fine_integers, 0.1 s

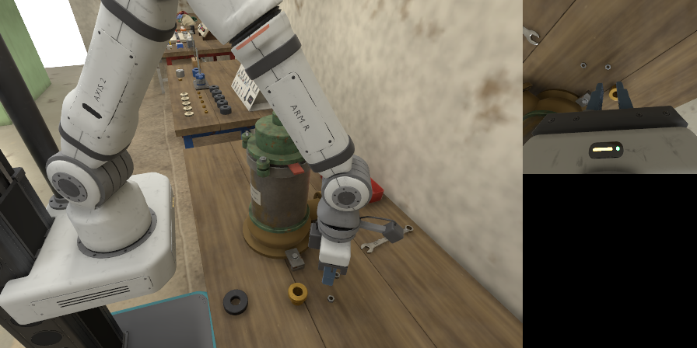R 471 -219 100, 0 0 -100, -50 -87 0, 24. Base. Camera 260 -515 582, 21 79 -58, 96 -26 -2
47141,-21888,9977,-30335,8123,-56,2400,0,0,0

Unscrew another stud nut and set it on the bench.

45074,-20935,15179,-28561,12871,32,2400,1,0,0
